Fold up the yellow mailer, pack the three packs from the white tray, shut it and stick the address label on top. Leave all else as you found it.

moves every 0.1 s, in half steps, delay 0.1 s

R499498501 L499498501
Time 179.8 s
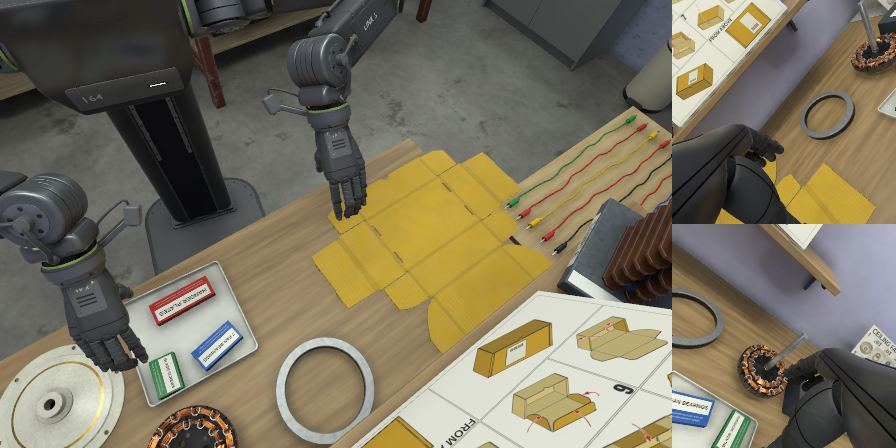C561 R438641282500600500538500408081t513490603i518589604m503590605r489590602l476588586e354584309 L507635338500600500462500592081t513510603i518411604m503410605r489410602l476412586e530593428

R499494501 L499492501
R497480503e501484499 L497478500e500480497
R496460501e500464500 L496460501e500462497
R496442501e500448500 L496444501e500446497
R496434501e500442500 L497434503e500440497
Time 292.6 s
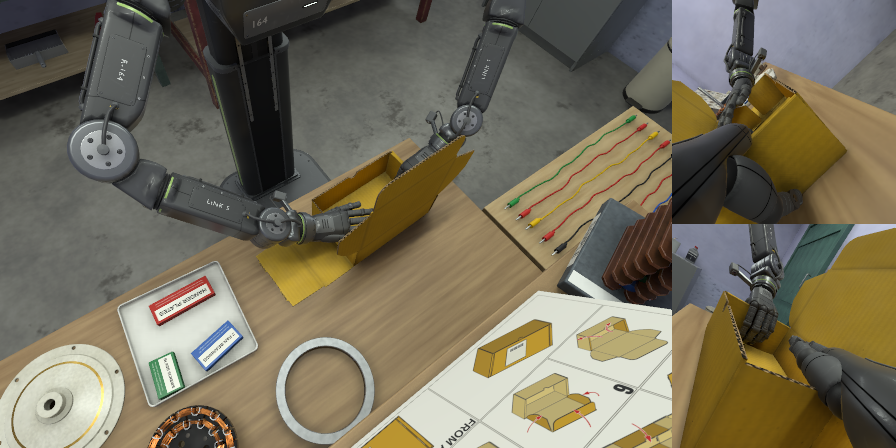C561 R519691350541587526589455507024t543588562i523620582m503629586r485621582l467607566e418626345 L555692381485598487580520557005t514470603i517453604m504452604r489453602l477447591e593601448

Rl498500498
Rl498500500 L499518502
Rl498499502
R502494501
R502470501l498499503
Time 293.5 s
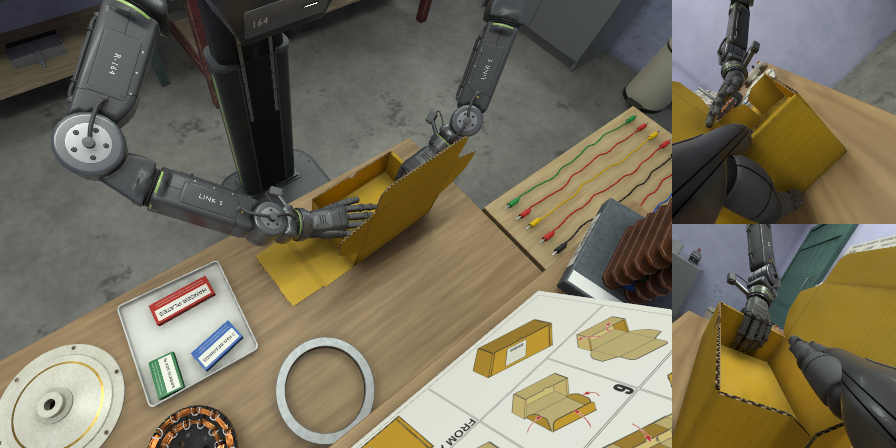C561 R516683348541588525589455511024t544588562i523620582m503629586r485621582l464605567e416621344 L555692381485598487580520557005t514470603i517453604m504452604r489453602l477447591e593601448

R406436432469468502500t502499500l502498503
R398436426466466502500
R394436424464464501500l500500501
R394438424464464501500l500500501 Lm500501500
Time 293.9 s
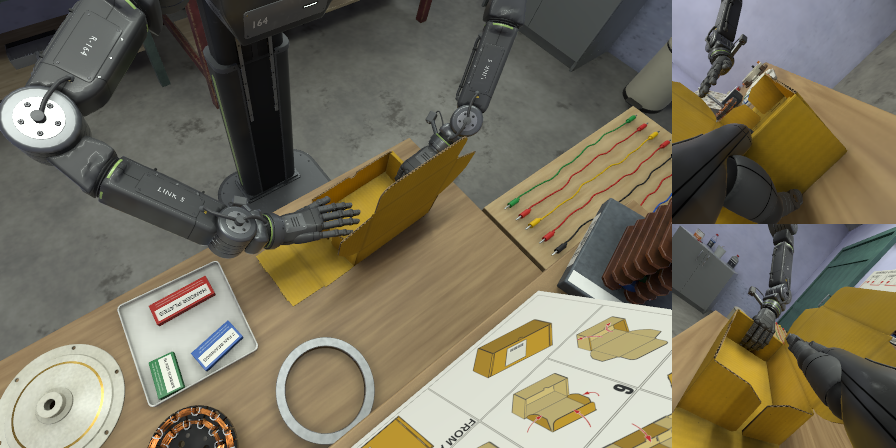C561 R501672337538591515585459534025t546587562i523620582m503629586r485621582l466604571e406610343 L555692381485598487580520557006t514471603i517453604m504452604r489453602l477447591e593601448

R409446435470470503500
R439464457480480503500
hold
hold
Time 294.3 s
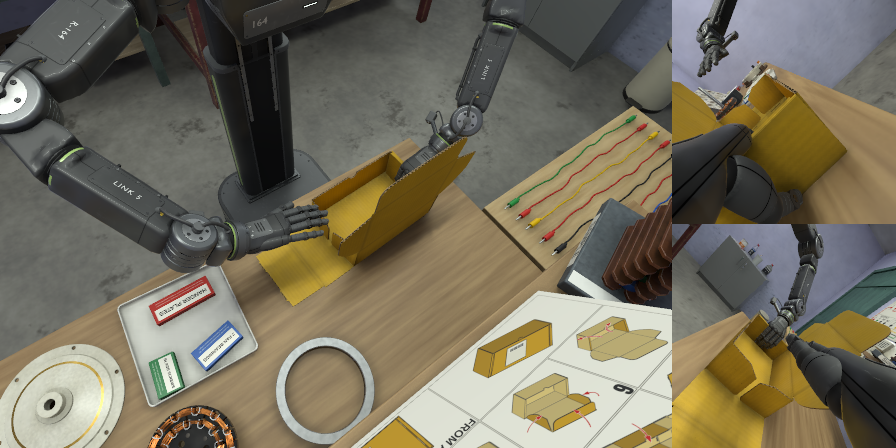C561 R488665327536593506579466552025t547587562i523620582m503629586r485621582l466603572e398603346 L555692381485598487580520557006t514471603i517453604m504452604r489453602l477447591e593601448

hold
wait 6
Rt502499501i500499501l500501498
Rt514486508i498493507m500495504r500499502
Rt518463524i497483516m500486512r501493508l501499502
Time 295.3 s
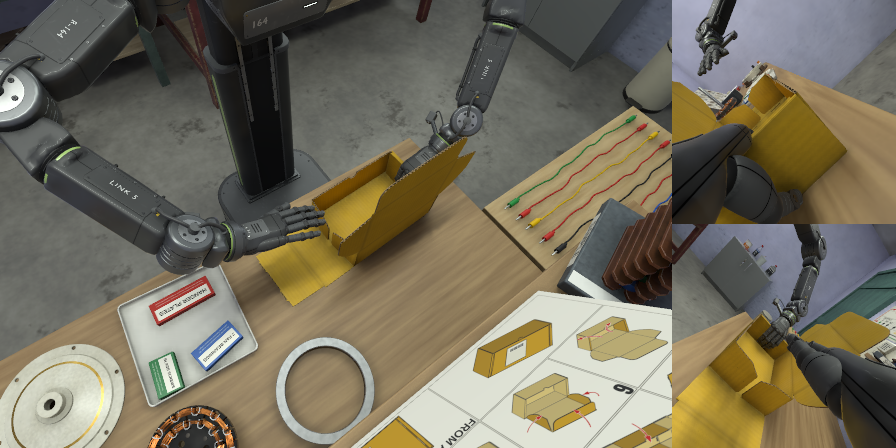C561 R487664327535594506578467553025t547587562i523620582m503629586r485621582l466603572e398603346 L555692381485598487580520557006t514471603i517453604m504452604r489453602l477447591e593601448

Rt503438536i496475519m500473516r502485513l504494507
Rt469423536i497480514m500472514r503474517l507491509
Rt453437523i498483509m500474509r503480512l508489510
Rt459461507r502483508
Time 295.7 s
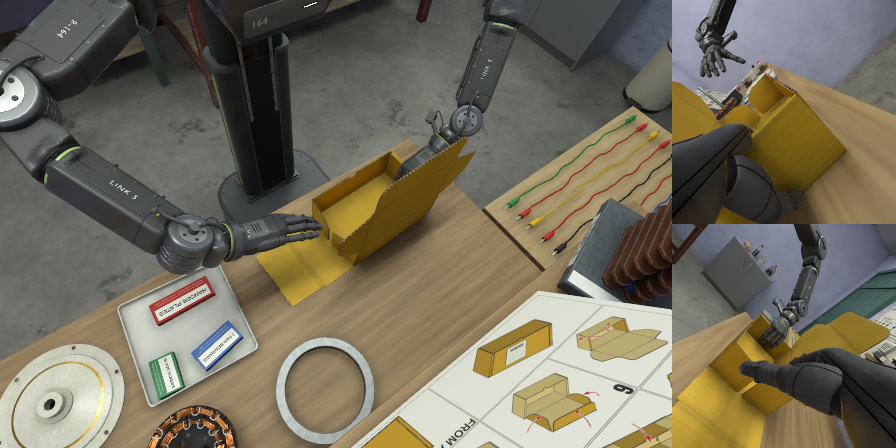C561 R487664327535594506578467553056t557532597i519597601m503604602r487607594l470598578e398603346 L555692381485598487580520557006t514471603i517453604m504452604r489453602l477447591e593601448

Rt478479498l503496503
Rt490490497m500498500l502496503
R492510494500496500500t495503500i499495502m500494500r500493500l501494504 L500518503500498503500
R474534481499488502500i500489501m500489499r500489500l501490506 L500518503498498506500
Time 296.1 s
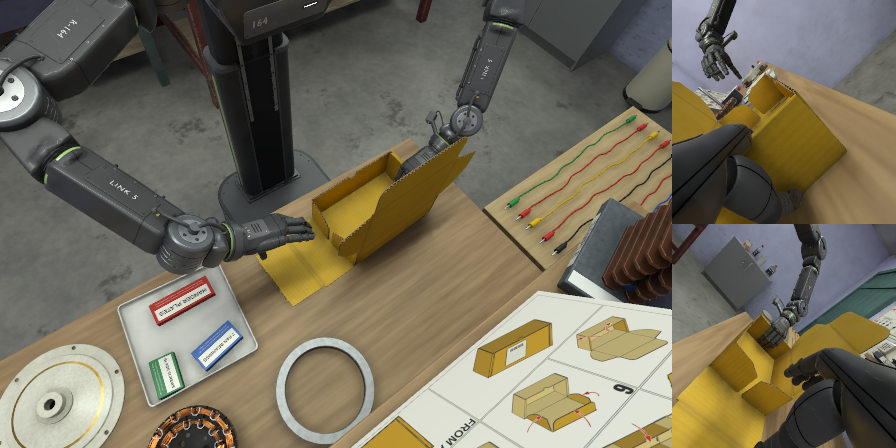C561 R487664327535594506578467553081t516492604i518590604m503590606r489591602l475590584e398603346 L555692381485598487580520557006t514471603i517453604m504452604r489453602l477447591e593601448

R466558475498484503500t498508501i500488501m500489500r500489500l501491505 L500518503494498511500
R473572480i500496500m500495500r500495500l501495502 L500518503492500514500
R489576492499492502500t500503499i500497499m500496500r500496500l501496501 L502518504491500516500
R502572501t500503500i500498500 L502518504491498516500
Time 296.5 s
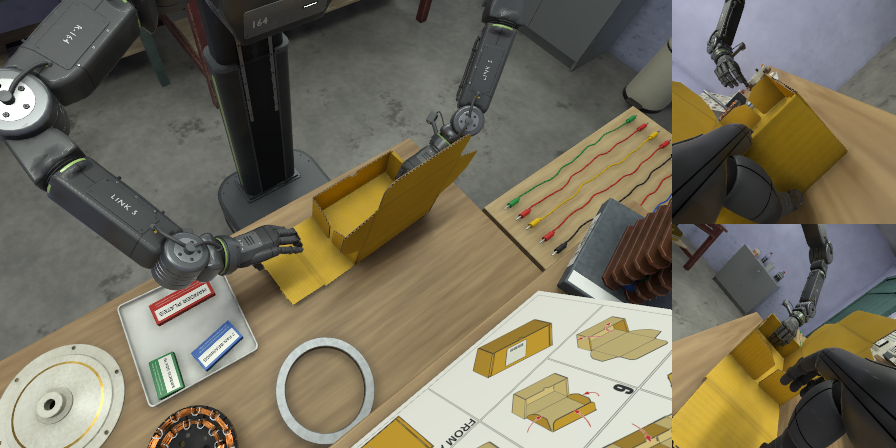C561 R483672324534594508575468558067t513499605i518578606m504579605r489579602l477580590e400606345 L555692381481597484579524557006t514471603i517453604m504452604r489453602l477447591e593604451

R514560511t500502500i500499500m500499500 L500518503493498512500
R528538523t500513501i500493501m500495500
R539512531500500500500t500501500i500499500m500499500 L499518502500500503500
R541484533502500497500l499503499 L497518500505500496500
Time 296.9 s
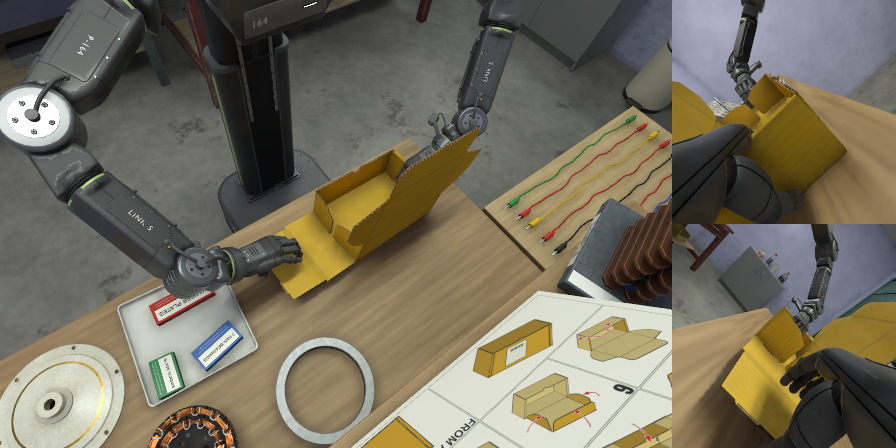C561 R484682325533594508574468560061t513503605i518576606m504577605r489577602l478575592e404611344 L555692381476595480577532555006t514471603i517453604m504452604r489453602l477447591e593608454

R541456533504500495500t500495499i500503499 L496518499512500491500
R545430536t500501500i500502500m500501500 L496518499515498486500
R557412545t500505501 L496518499516498485500
R571404555t501505500 L497518500514500485500
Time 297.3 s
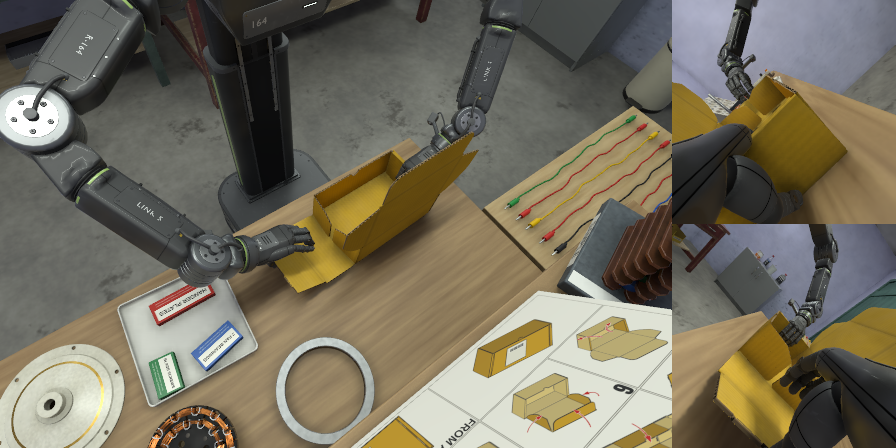C561 R490677330535593509573467559066t512498604i518576605m504576605r489577602l477577591e404609344 L554692381480597484579526556006t513471603i517453604m504453604r489453601l477447591e593605451

R586412569t501506501 L497518500511500488500
R599428581498500503500t501506501e544464478
R607450587495500506500e569460471 Lt501487496r500501500
R610474590493502510500t500505500
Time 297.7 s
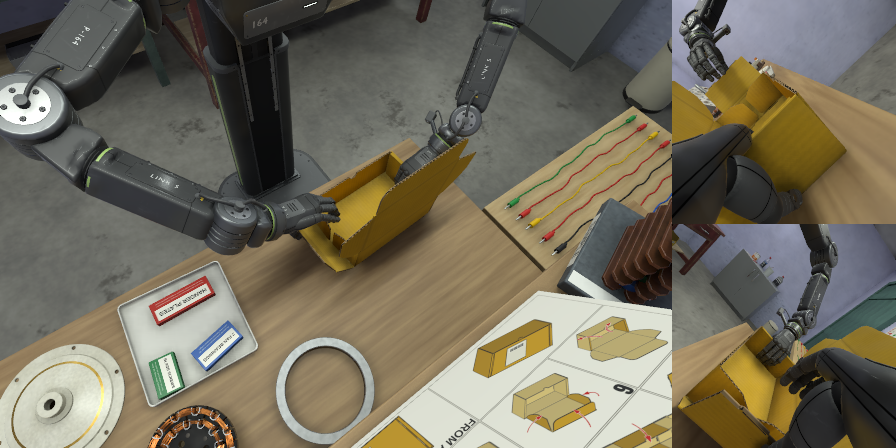C561 R503663340534593509574467559063t513501604i518576606m504576605r489577602l477577591e407604342 L555692381487599489580517558005t513470603i517453604m504452604r489453602l477447591e592600447

R601494582492502511500
R586510569492502511500t500503500
R565516553491502508500
R545516536
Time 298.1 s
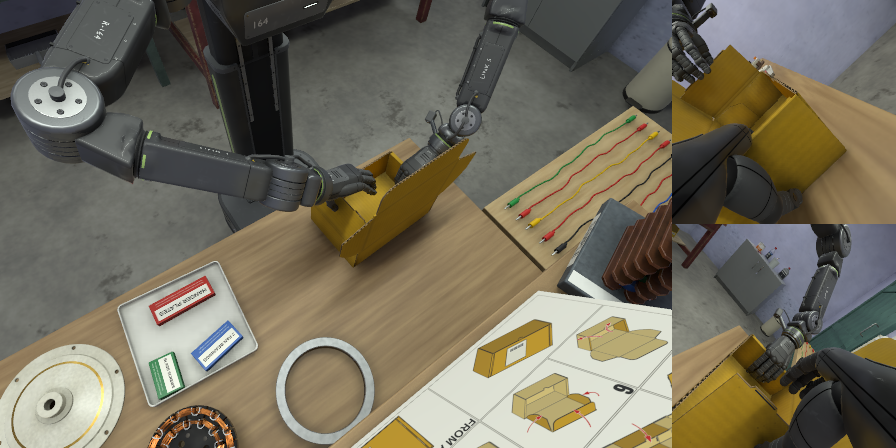C561 R519660353528596505576475560061t512503604i518576606m504576605r489577602l477577591e422597337 L555692381487599489580517558005t514470603i517452604m504452604r489452602l477447591e592600447

R516504515
R482486487502498497500
R447474458508498489500
R419474435513496482500
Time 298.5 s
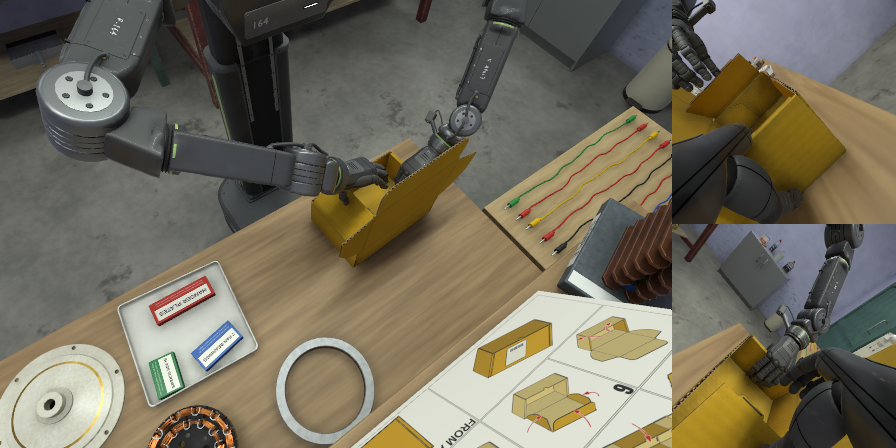C561 R523661356526596502577478560063t512502604i518576606m504576605r489577602l477577591e428595336 L555692381487599489580517558005t514470603i517452604m504452604r489452602l477447591e592600447

R401488422515496479500
R393506416517496478500
R393516416517500480500
R396514422516506485500t501500500
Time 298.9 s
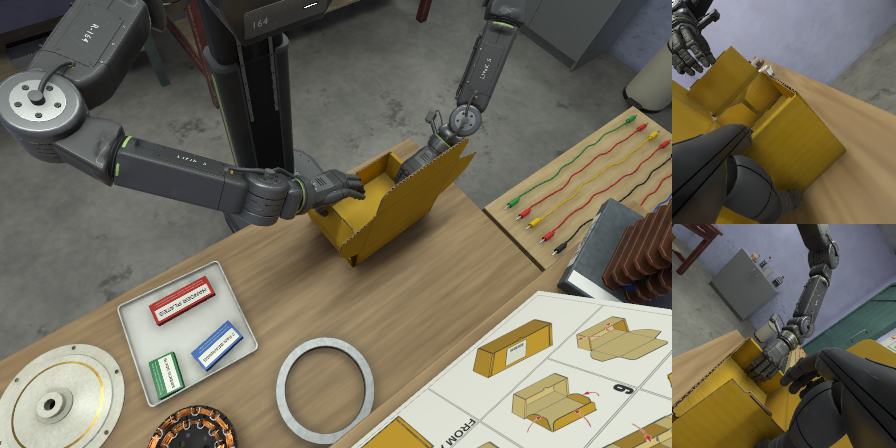C561 R510658346536593510573466560059t513505605i518576606m504576605r489577602l477577591e411602340 L555692381487599489580516558005t514470603i517452604m504452604r489452602l477447591e592600447

R398510426513510490500t500498500
R400506430513514492500
R403510433510514493500t500498500
R406522435508514493500t500498500
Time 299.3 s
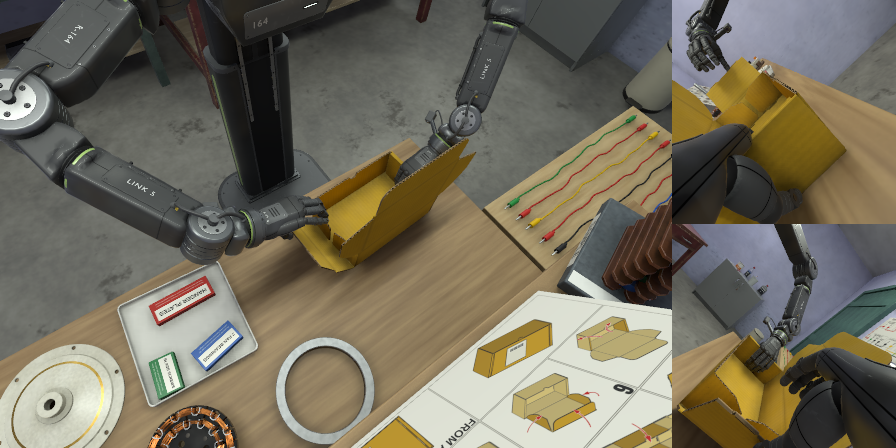C561 R494660334543589515572456553060t513504605i518576606m504576605r489577602l477577591e399605345 L555692381487599489580517558005t514470603i517452604m504452604r489452602l477447591e592600447

R412536437502514494500
R415548440498514493500
R431562452496512495500
R459582472
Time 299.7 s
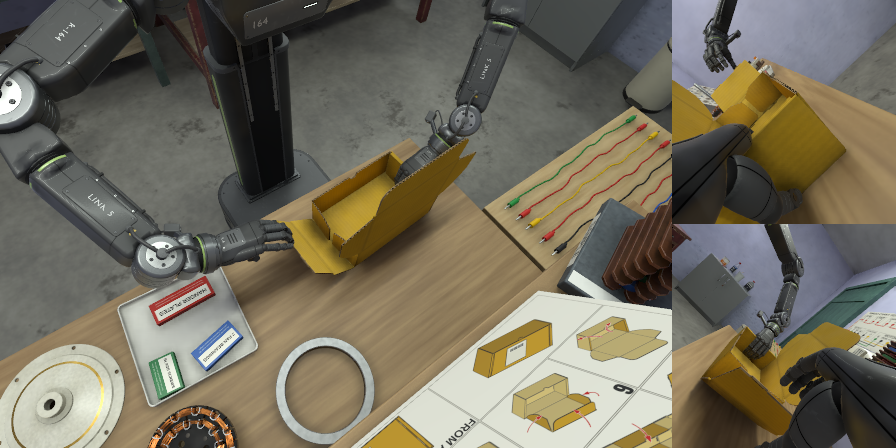C561 R479664324548586514574451546062t513502605i518576606m504576605r489577602l477577591e393606349 L555692381487599489580517558005t514470603i517452604m504452604r489452602l477447591e592600447

R496584499497504500500
R531562525
R552522541499500502500e516506492
R557482545502496504500
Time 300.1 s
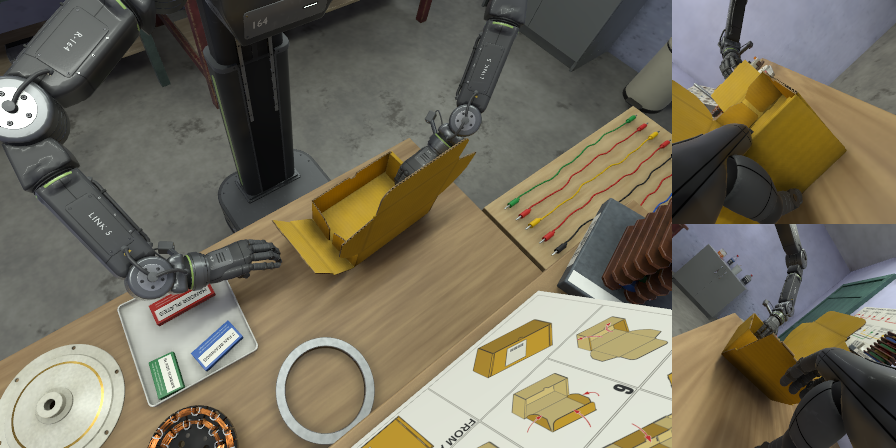C561 R476677321550586512575451544062t513502605i518576606m504576605r489577602l477577591e396612349 L555692381487599489580517558005t514470603i517452604m504452604r489452602l477447591e592600447

R556456542504490505500
R559444541507486508500
R564446545508482509500
R571454548508482509500
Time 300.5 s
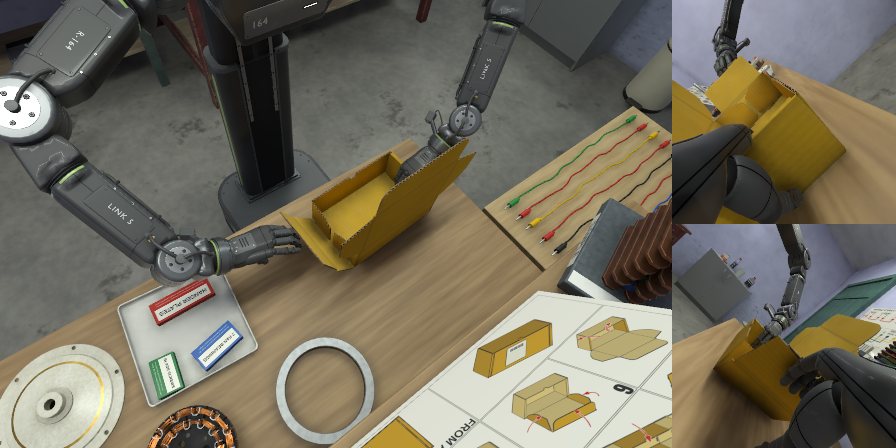C561 R485672328547587515574452547062t513502605i518576606m504576605r489577602l477577591e397609347 L555692381487599489580516558005t514470603i517452604m504452604r489452602l477447591e592600447

R576464552510482510500
R579476554511480508500
R581490558510482507500
R579504558506488505500m500501500
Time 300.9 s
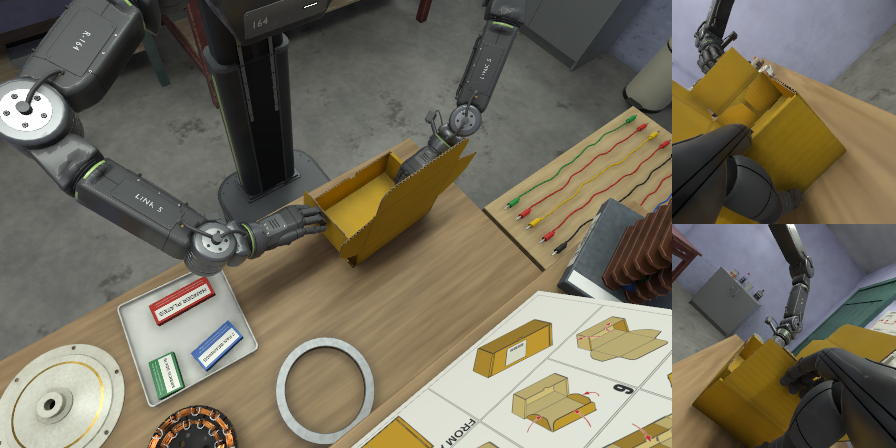C561 R496666337540588524572453552062t513502605i518576606m504576605r489577602l477577591e405608343 L555692381487599489580516558005t514470603i517452604m504452604r489452602l477447591e592600447

R573518556
R560530550
R549538539
R536542529
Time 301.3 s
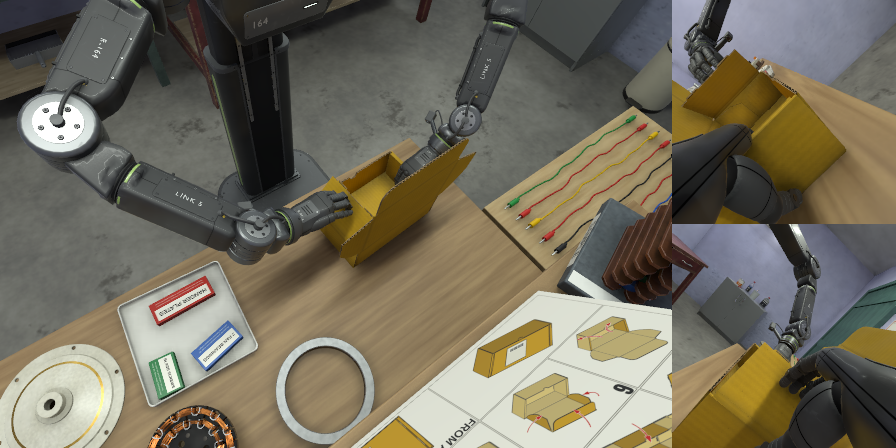C561 R508668345537588529570453554061t513502605i518574606m504577605r489577602l477577591e414611341 L555692381487599489580516558005t514470603i517452604m504452604r489452602l477447591e592600447

R525540521499500502500i500503499
R516534512494500508500
R511528508490498513500
R508522506486498515500i500500501
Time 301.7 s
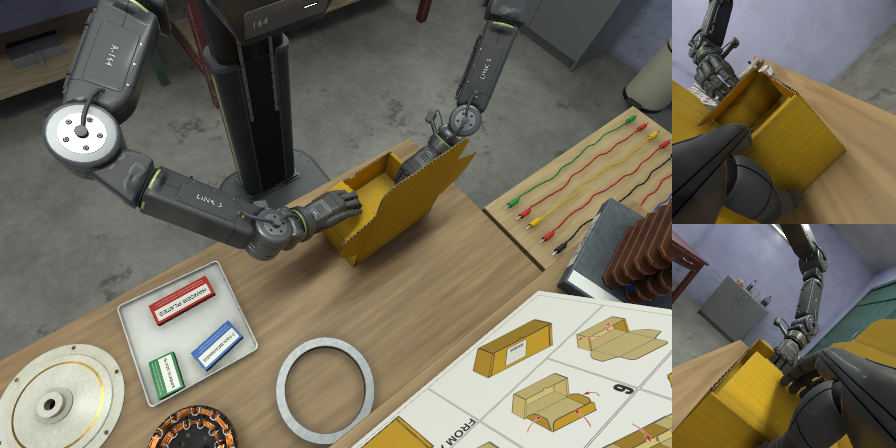C561 R513674349536589528570454554062t513502605i518577605m503576605r489577602l477577591e419614340 L555692381487599489580516558005t514470603i517452604m504452604r489452602l477447591e592600447

R508520506486498515500t500501500i500499501
R508518506486498515500
R506516505489498514500t500501500i500501500r500499500l499500500
Rt500507500i500498500m500498500r500495500l500497501
